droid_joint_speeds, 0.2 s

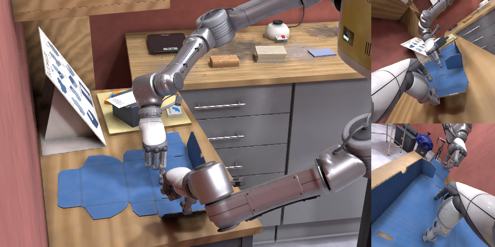R joints 59 29 -66 74 89 -51 -39, 687 -30 16, 1 0 -100, 13 99 0, 65, tips 10 -4 134, 16 107 136, 7 47 80, -11 44 71. L joints 51 49 -71 58 -36 49 86, 690 204 61, 8 -28 -96, -24 93 -29, 7, tips 18 -40 118, 17 -79 123, 7 -47 80, -11 -43 71. Torso joints 864. Base. Camera 984 1334 911, -23 -85 -47, -96 27 -1

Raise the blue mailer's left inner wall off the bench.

[0.00, 0.01, 0.00, 0.01, 0.00, 0.00, 0.00, 0.52, 0.000, 0.000, 0.000, 0.000, 0.000, 0.000, 0.000, 0.000, 0.000, 0.000, 0.000, 0.000, -0.08, -0.06, 0.03, -0.29, 0.09, 0.17, -0.24, 0.85, -0.008, 0.044, 0.011, 0.000, 0.000, 0.000, 0.000, 0.000, 0.000, 0.000, 0.000, 0.000, 0.001, 0.000, 0.000, 0.00]
